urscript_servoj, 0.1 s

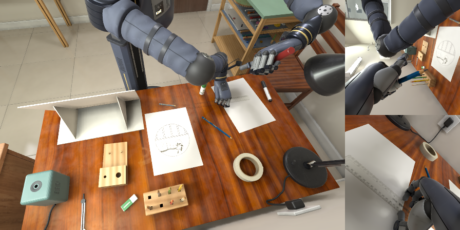R joints 77 3 -120 88 -129 88 -37, 485 -22 -3, 0 0 -100, 73 -68 0, 12, tips 16 27 107, 17 65 108, 7 44 67, -10 42 60, -21 41 54. L joints 101 3 -112 51 -4 68 36, 569 -151 324, 22 -70 -68, 91 40 -13, 0, tips 66 -95 79, 22 -45 73, 5 -45 70, -12 -43 66, -29 -42 60. Torso joints 689. Base. Camera 492 -588 708, -23 45 -86, 87 49 3
servoj([1.3395, 0.0571, -2.0990, 1.5378, -2.2573, 1.5305, -0.6527]) # right
rq_move(222) # right
set_thumb([0.016, 0.027, 0.107]) # right
set_index([0.017, 0.065, 0.108]) # right
set_middle([0.007, 0.044, 0.067]) # right
set_ring([-0.010, 0.042, 0.060]) # right
set_little([-0.021, 0.041, 0.054]) # right
servoj([1.7661, 0.0476, -1.9589, 0.8984, -0.0624, 1.1920, 0.6208]) # left
rq_move(255) # left
set_thumb([0.066, -0.095, 0.079]) # left
set_index([0.022, -0.045, 0.073]) # left
set_middle([0.005, -0.045, 0.070]) # left
set_ring([-0.012, -0.043, 0.066]) # left
set_little([-0.029, -0.042, 0.060]) # left
set_torso([0.689])
set_base([0.000, 0.000, 0.0000])

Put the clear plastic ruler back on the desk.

servoj([1.3396, 0.0576, -2.0993, 1.5388, -2.2587, 1.5300, -0.6510]) # right
rq_move(192) # right
set_thumb([0.016, 0.019, 0.107]) # right
set_index([0.016, 0.075, 0.108]) # right
set_middle([0.007, 0.044, 0.073]) # right
set_ring([-0.010, 0.042, 0.065]) # right
set_little([-0.021, 0.039, 0.057]) # right
set_thumb([0.064, -0.096, 0.079]) # left
set_index([0.022, -0.046, 0.068]) # left
set_middle([0.005, -0.046, 0.066]) # left
set_ring([-0.012, -0.044, 0.062]) # left
set_little([-0.029, -0.042, 0.058]) # left
set_base([0.000, 0.000, 0.0001])
